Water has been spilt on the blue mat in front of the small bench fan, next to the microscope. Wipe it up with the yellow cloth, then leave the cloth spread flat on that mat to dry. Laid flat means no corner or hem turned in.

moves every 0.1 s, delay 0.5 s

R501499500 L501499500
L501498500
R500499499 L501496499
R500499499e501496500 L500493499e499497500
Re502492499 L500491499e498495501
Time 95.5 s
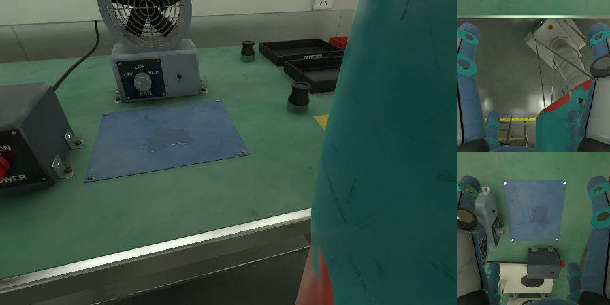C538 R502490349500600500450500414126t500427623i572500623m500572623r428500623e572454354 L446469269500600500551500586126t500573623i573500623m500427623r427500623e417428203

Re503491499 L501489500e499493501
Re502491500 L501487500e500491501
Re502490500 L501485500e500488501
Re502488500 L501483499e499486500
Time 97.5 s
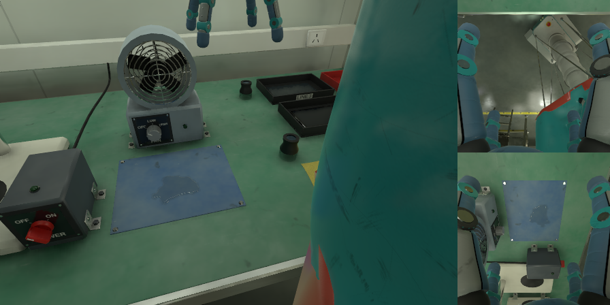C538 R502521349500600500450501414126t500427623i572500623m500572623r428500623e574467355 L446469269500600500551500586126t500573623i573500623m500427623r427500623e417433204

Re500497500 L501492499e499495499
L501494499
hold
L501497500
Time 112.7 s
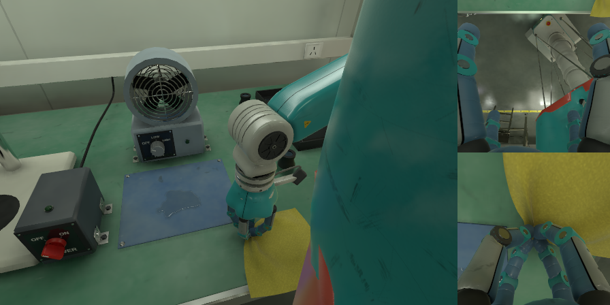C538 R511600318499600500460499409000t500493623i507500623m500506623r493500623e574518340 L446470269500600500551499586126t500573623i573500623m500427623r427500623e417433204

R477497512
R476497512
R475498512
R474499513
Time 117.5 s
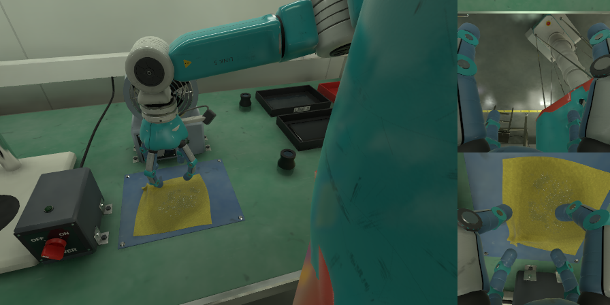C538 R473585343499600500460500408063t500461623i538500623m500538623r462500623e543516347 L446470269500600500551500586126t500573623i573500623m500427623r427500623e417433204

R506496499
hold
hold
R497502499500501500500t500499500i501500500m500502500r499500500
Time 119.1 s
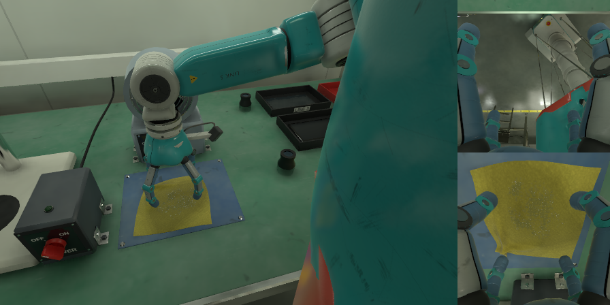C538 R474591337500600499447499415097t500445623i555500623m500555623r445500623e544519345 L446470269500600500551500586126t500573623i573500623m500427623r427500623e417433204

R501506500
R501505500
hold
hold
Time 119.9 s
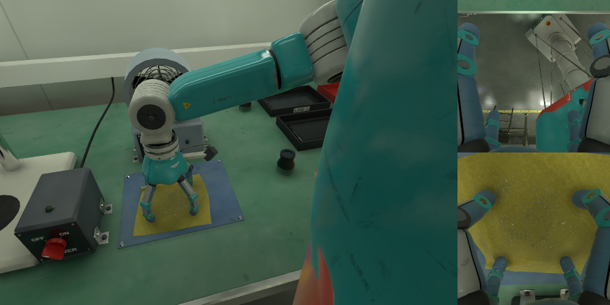C538 R472600337500600500446500416100t500443623i557500622m500556623r444500623e540524341 L446470269500600500551499586126t500573623i573500623m500427623r427500623e416433204

R524505494500499500500
R531505493500498501500i501500501
R529505497500498501500
R522505504500498501500
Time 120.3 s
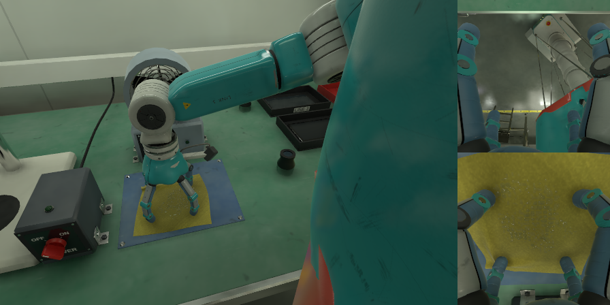C538 R472600337500600500446500416100t500443623i557500623m500556623r444500623e540524341 L446470269500600500551499586126t500573623i573500623m500427623r427500623e416433204

R511506515i503500501
R502506525
R495506528500499501500
R489505524
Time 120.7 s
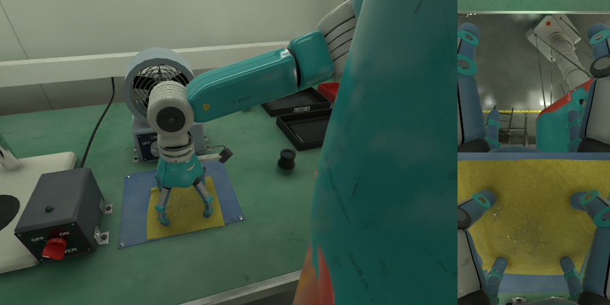C538 R480600335500600500448500415100t500443623i555500623m500556623r443500623e547523342 L446470269500600500551499586126t500573623i573500623m500427623r427500623e417433204

R482505513i496500501
R475505503i495500501
R471505496i494500501
R469505492t500500501i493500501m500501500r499500501
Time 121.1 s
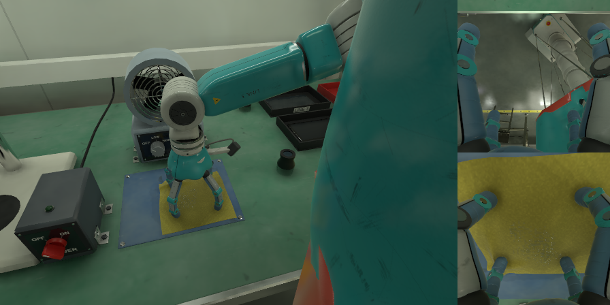C538 R483600342500600500449500414098t500445623i560500623m500556623r444500623e550521344 L446470269500600501551499586126t500573623i573500623m500427623r427500623e416433205

R472505488i493500501r498500501
R477505485t500501501i493500501
R487505479t500502500i493500501
R497505473t500503500i493500501
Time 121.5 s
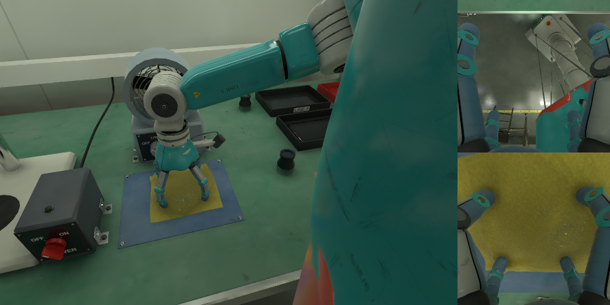C538 R474600346500600500449500414100t500442623i561500623m500556623r444500623e543521344 L446470269500600500551500586126t500573623i573500623m500427623r427500623e416433204

R506505470
R512505470t500502500i496500502
R519505478i499500502
R525505489i503500502
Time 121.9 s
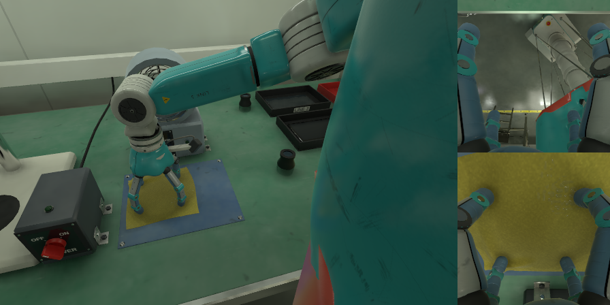C538 R463600342500600500449500414102t500441624i558500623m500556623r444500623e532523341 L446470269500600500551500586126t500573623i573500623m500427623r427500623e416433204

R531506499i508500501r501500500
R535506506t500499500i513500501
R536506509i515500500
R533506511i516500500
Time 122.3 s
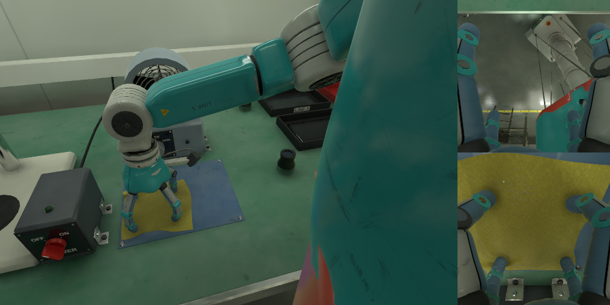C538 R465600331500600500450500414100t500444623i549500623m500557623r442500624e533526339 L446470269500600500551500586126t500573623i573500623m500427623r427500623e417433204

R525506516i516500499
R515506522i514500499e512491507
R505506527t500498500i511500499
R497506530t500496500
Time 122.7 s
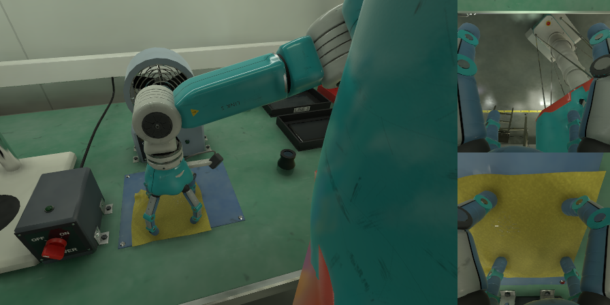C538 R476600331500600499449499414099t500444623i547500624m500557623r442500624e543525340 L446470269500600500551499586126t500573623i573500623m500427623r427500623e417433204

R490506526t500495499i504500499r498500499
R484506518t500494499i502500499
R477506506i500500499r494500499
R472505497t500496500i498500500r492500500
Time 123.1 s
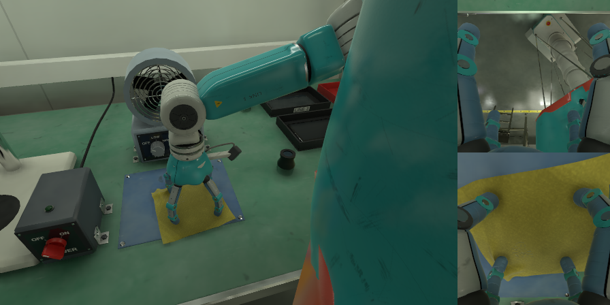C538 R483600338500600500449500414097t500447623i560500623m500557623r444500624e551521344 L446470269500600500551499586126t500573623i573500623m500427623r427500623e416433205

R470505492i496500500r491500500
R470505490t500499501i496500501r491500500
R476505485t500500501i495500501m500499500r491500500
R484505481t500501501i495500502r491500500
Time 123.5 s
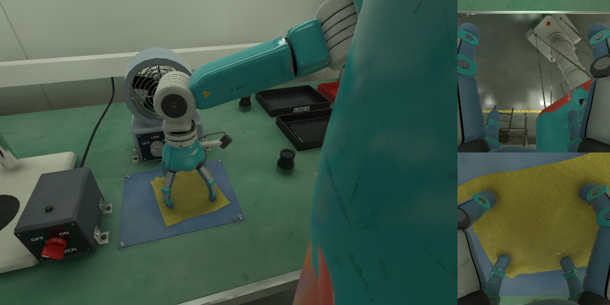C538 R478600347500600500449500414101t500443622i564500622m500557623r449500623e546520345 L446470269500600500551499586126t500573623i573500623m500427623r427500623e416433204

R494505474t500502501
R503505469t500503500i496500501
R511505472t500503500i496500501m500497500r499500500
R517505478t500505501i494500501m500495501r504500501
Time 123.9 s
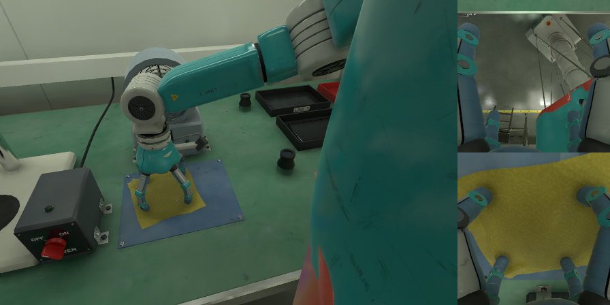C538 R465600344499600500449500414104t500440623i561500622m500557623r445500623e535522342 L446470269500600500551500586126t500573623i573500623m500427623r427500623e416433204

R523505490t500503501i498500501m500497501r505500501
R529505500t500500501i505500500m500503500r503500500
R532506508t500498500i510500501m500507500r500500499
R531506514t500496499i512500500m500507499r498500499
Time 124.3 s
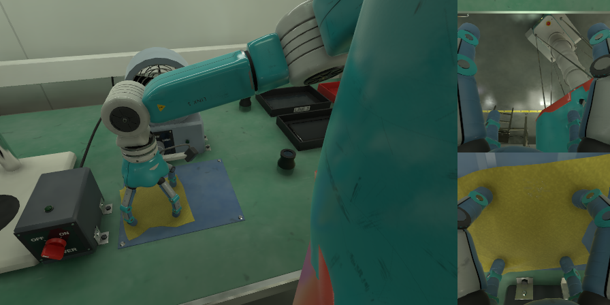C538 R463600334500600500450500414102t500440623i556500623m500556623r438500623e531524339 L446470269500600500551500586126t500573623i573500623m500427623r427500623e417433204

R523506520t500495499i513500500m500506500r497500500
R513506524i511500499r498500500
R500505523t500493499i511500499m500504500r496500500
R490505520i507500500m500501500r497500500
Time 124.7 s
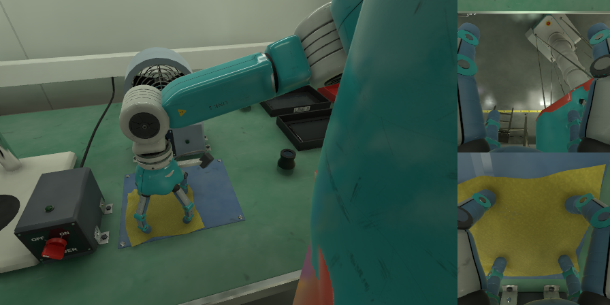C538 R472600331500600500450500414098t500443624i550500623m500554623r442500624e539525340 L446470269500600500551499586126t500573623i573500623m500427623r427500623e417433204

R482505511t500490499i509500499m500504500r492500500
R480505502i505500500
R488505497t500493499i505500499m500505500r487500499
R500505496t500495500i503500500m500504500r488500499
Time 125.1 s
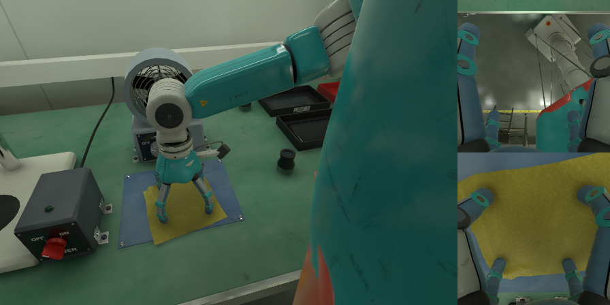C538 R478600339500600500449500414107t500441623i563500623m500561623r440500623e546522343 L446470269500600500551499586126t500573623i573500623m500427623r427500623e416433205

R510505497t500496500m500505500r487500498
R515504497t500497500i504500500m500505499r489500497
R513502498t500499500m500505499
R508500499t500499500i506500499m500504500r496500499
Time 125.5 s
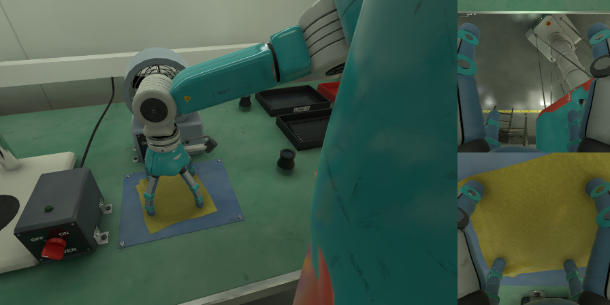C538 R471600343499600500449500414120t500431622i571500622m500565623r439500624e540522343 L446470269500600500551500586126t500573623i573500623m500427623r427500623e416433204

R503498500t500501501m500502500r502500501
R502497500t500502502i502500500r504500502
Rt500503502i498500501
Rt500503501i496500501r503500501
